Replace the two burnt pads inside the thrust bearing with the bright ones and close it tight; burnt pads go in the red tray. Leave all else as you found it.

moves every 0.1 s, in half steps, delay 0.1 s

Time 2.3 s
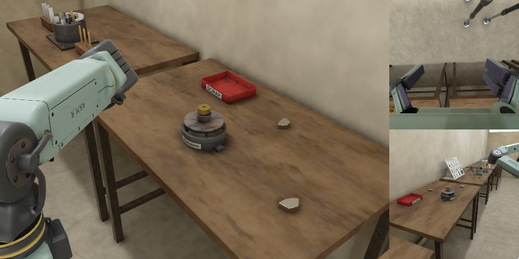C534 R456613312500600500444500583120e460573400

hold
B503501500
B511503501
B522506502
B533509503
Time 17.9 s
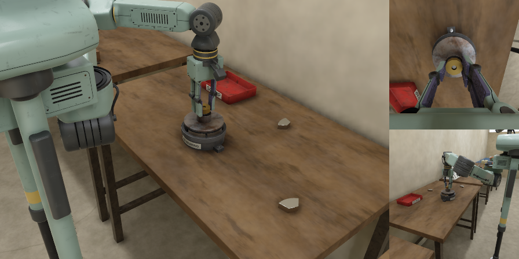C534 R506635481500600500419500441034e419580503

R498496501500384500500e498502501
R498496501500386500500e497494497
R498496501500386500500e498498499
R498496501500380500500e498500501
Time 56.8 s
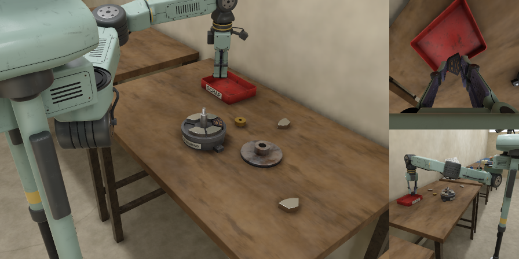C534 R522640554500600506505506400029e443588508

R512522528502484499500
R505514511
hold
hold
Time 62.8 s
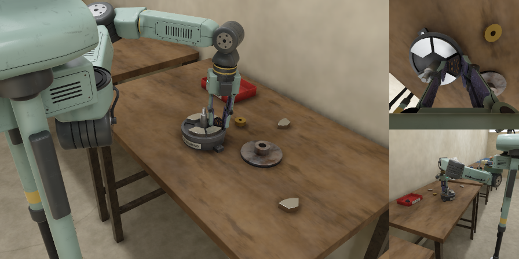C534 R517647482493600499599507512030e434586507

hold
hold
hold
R500488500
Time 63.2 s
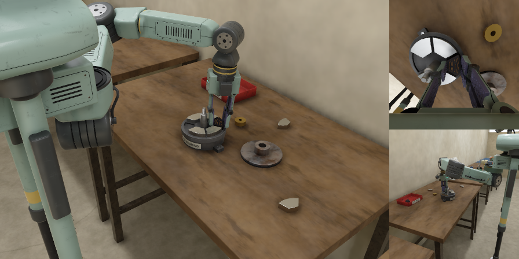C534 R517647482493600499599507512029e434586507

R502474501
R502450501
R504430501
R504426501
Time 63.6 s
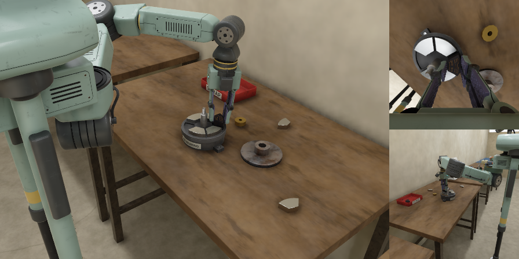C534 R517641482493600499599507512029e434583507

R505436503500502500500
R506458515500514500500
R508476533501528502500
R513494559501548502500e512528511
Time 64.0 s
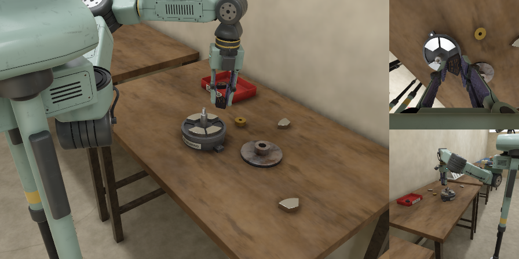C534 R518628484493600499599507508029e435578505

R518506580500568500500e513544517
R522518596500582500500e513542515
R523526606502590499500e508518506
R523528612502596499500e508518506
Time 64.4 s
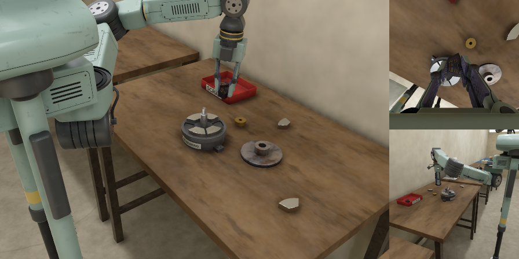C534 R522628499493600502593507463029e438585507

R523526612501596498500e511530509
R523528612501594498500
R523530612504594499500
R522528608504592499500
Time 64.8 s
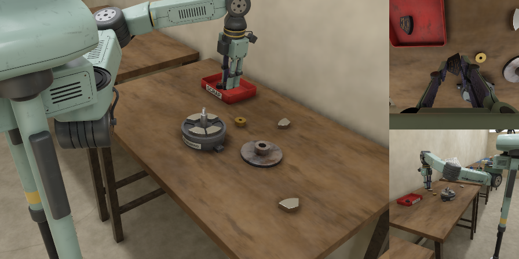C534 R527634523496600505547506412029e441591509

R521528604502590499500
R518528589502576499500
R514526569504560499500
R509522545504540499500
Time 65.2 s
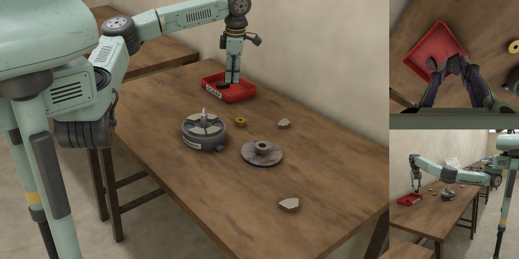C534 R531640544500600506486506401029e448596510

R505518524502520499500
R502510508
hold
R500500500
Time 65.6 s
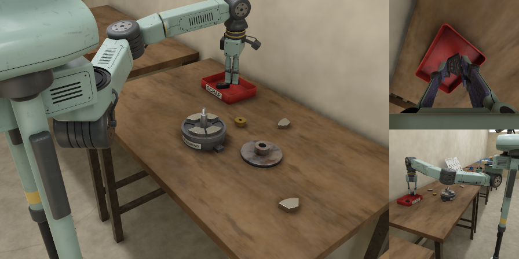C534 R533644550502600507468507405029e450598510

hold
R500502500
R500512500
R500526500499502498500
R500540500
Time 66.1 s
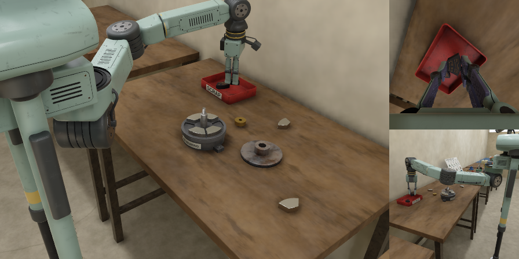C534 R533646550502600507468507405029e450599510

R500546500
R502538499
R502522499
R500510500
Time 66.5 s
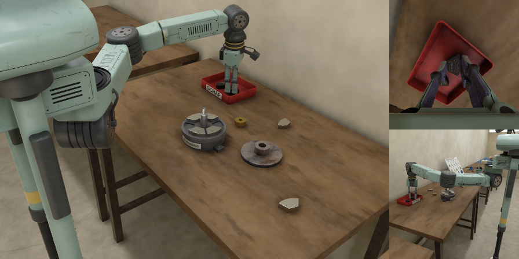C534 R533654550503600507467507406029e449603511

hold
hold
hold
R500500500500500500511
hold
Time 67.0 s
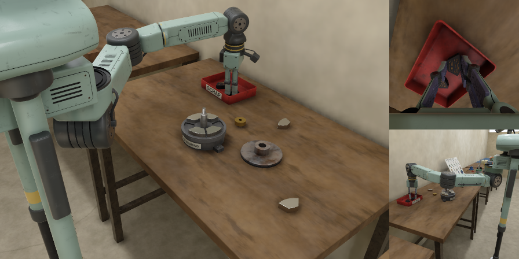C534 R533656550503600506467507406029e449604511

hold
hold
hold
hold
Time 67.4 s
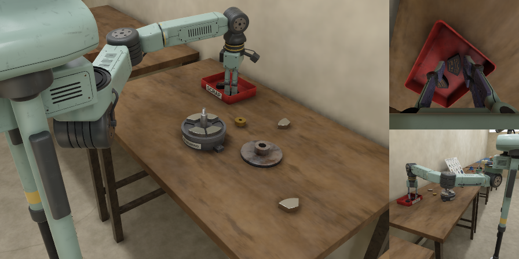C534 R533656550503600506467507406040e449604511

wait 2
R500488500
R500474500
R501464498500502500500
R506460492500510500508
R521464473500528500500
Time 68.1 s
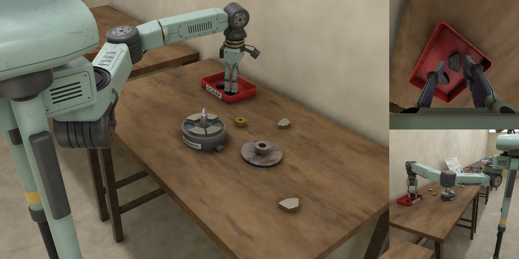C534 R533651550503600507467507406040e449602511

R534474454501550502500
R551484433501572502500
R562490415500588500500
R566492407500596500500
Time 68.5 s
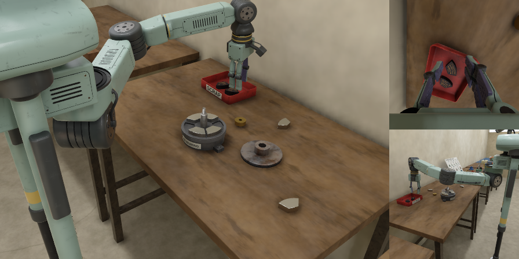C534 R540645541504600506437507423048e452599510

R568494407500598500500
R568496407500598500500
R570496406498600501500
R567496409498598501500
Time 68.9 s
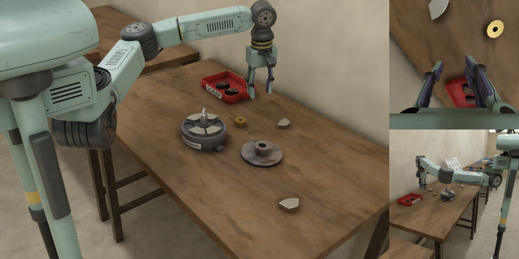C534 R554644521507600502402507484048e462599508

R564500414500592500500
R555510425500578500500
R540520444500558500500
R522526468499536498500e525524494
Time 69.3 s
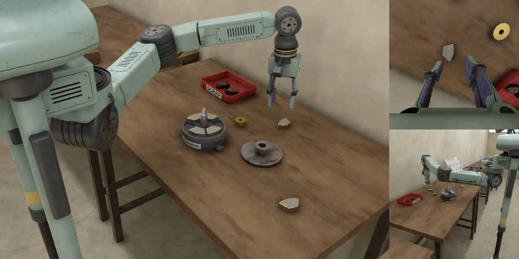C534 R567644503506600497413506548048e475600504

R511524486499516498500
R503516497
hold
hold
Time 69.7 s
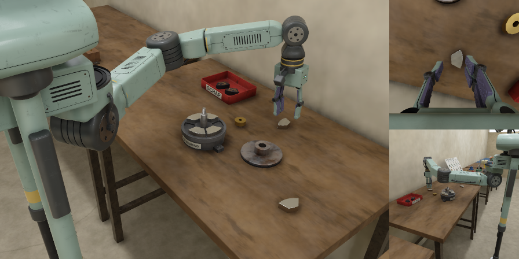C534 R571649498506600496422507562048e478604503

hold
R497508503
R492518502500498500500
R492528502500496500500
R494530502500496500500
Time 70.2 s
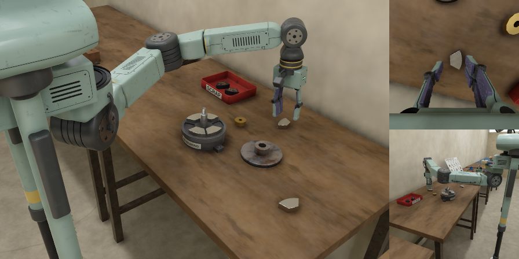C534 R570650499506600496421507561048e477605504

R496528501
R499522502
hold
R500504500
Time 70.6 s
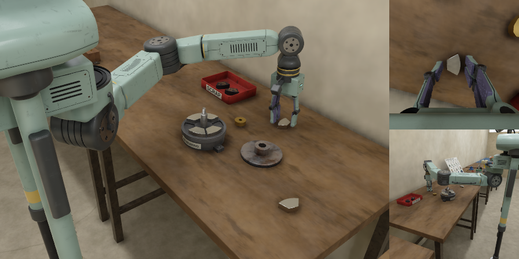C534 R569656499506600496420507560048e476607505

R499500498500500500460
R500500500500500500460
R500500500500500500460
R500500500500500500460
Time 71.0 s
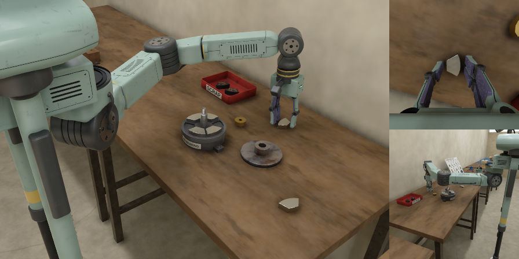C534 R569657499506600496420507560044e476608505

R500500500500500500463
hold
hold
hold
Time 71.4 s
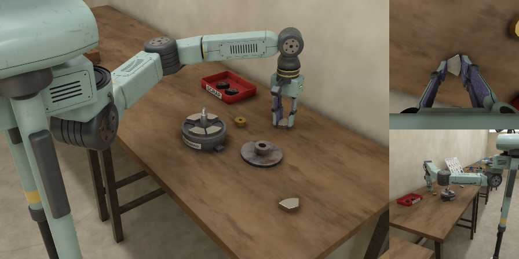C534 R569657499506600496420507560029e476608505

hold
hold
R500488500
R500472500
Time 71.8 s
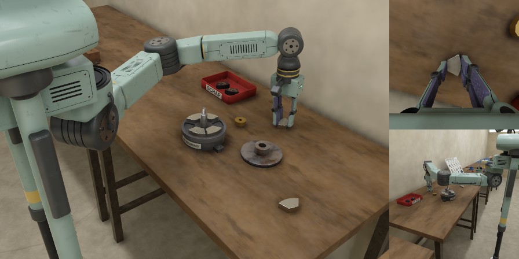C534 R569657499506600496420507560029e476608505

R500444500
R498422501
R491410498500498500500
R477414494500494500500
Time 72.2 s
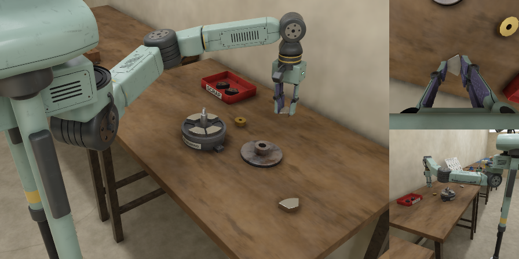C534 R569644499506600496420507560029e477602504

R448426486500484500500e454450507
R418444478498476501500e421448515
R394462473498470501500e397462520
R383476470498466501500e389476519
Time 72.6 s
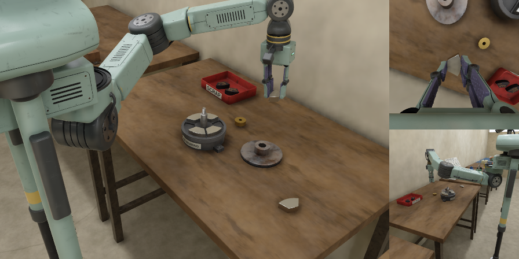C534 R556629496507600497413507549029e467592505

R380488469499466502500
R380488469499466502500
R380486469499466502500
R380486469496464501500
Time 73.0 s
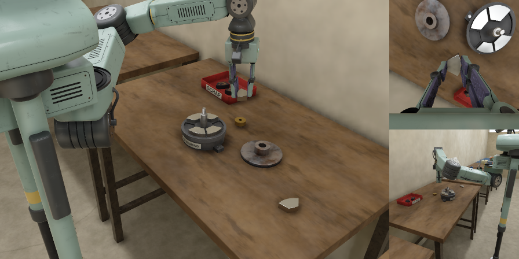C534 R530626489508600500404507525029e443588508

R380488467496464501500
R380492469499466502500
R393500471499470502500
R413510476498474501500
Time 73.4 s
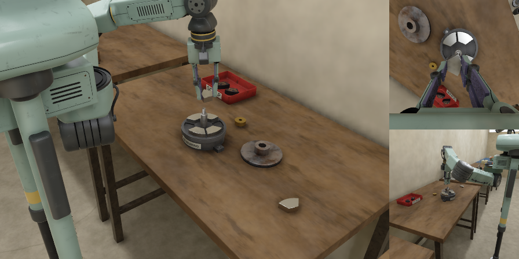C534 R505624483508600501400508500029e419586505

R443528484498482501500
R471546492499490502500
R493560498
R502566499e493524504
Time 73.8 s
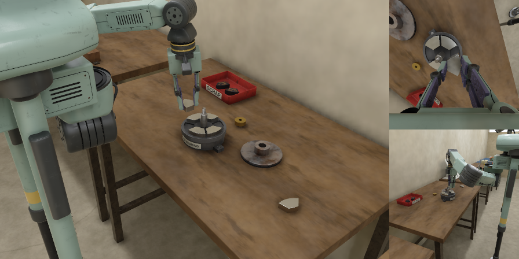C534 R495631480507600501401507489029e406589501

R504552499
R502534499
R502516501
hold
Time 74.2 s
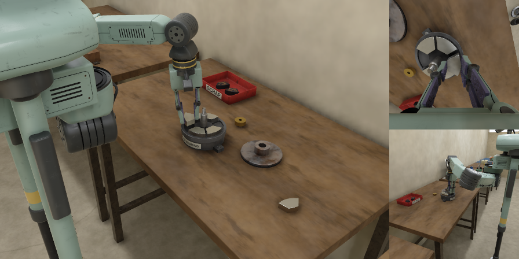C534 R495641480507600501401507489029e405594502

R500500500
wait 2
R500506500
R499514498
R499516498
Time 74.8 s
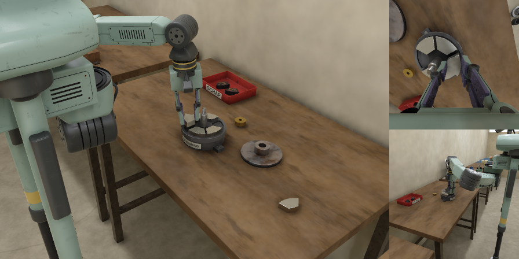C534 R495642480507600501401507489029e405594502

R500516500
R500516500
R500512500
R500506500
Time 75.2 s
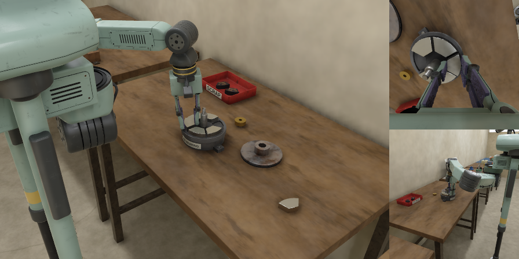C534 R495646480507600501401507489029e405596502

R500502500
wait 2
R500502500500498500510
R500502500500498500505
hold
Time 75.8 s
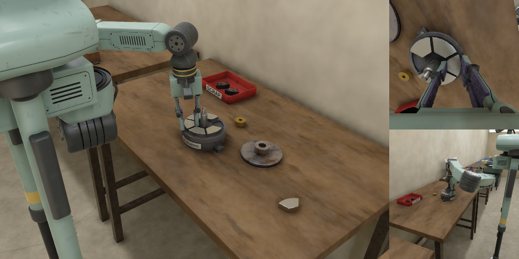C534 R495647480507600501401507488029e405597503

hold
hold
hold
hold
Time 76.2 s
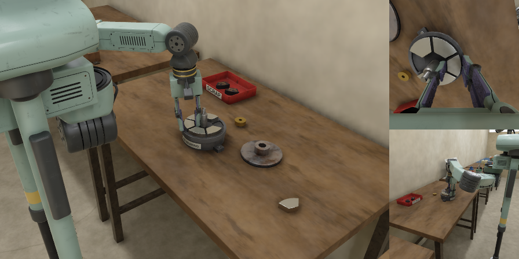C534 R495647480507600501401507488034e405597503

hold
R500488500
R498472501
R496448499
R496430499
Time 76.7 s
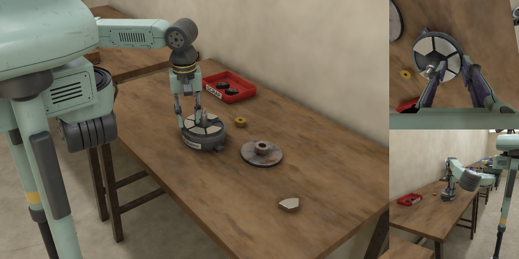C534 R495643480507600501401507488034e405595502

R499426496500502500500
R505438490500506500514
R525458472500516500500
R543478450500528500500
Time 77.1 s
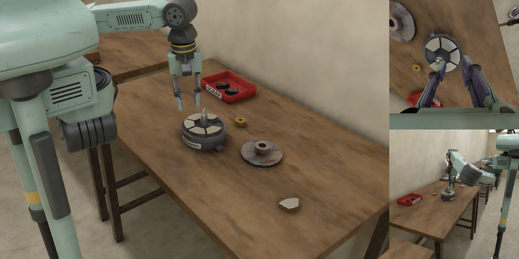C534 R496629478507600501401507491036e406589501

R562498429500542500500
R575512415500550500500
R582520411498552501500
R581522409498552501500e631490511
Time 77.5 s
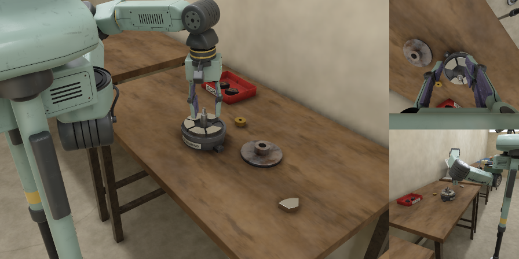C534 R509629462506600499403507522048e425585506

R581522409499554498500
R580522410499552498500
R583522408499554498500
R581522409499552498500
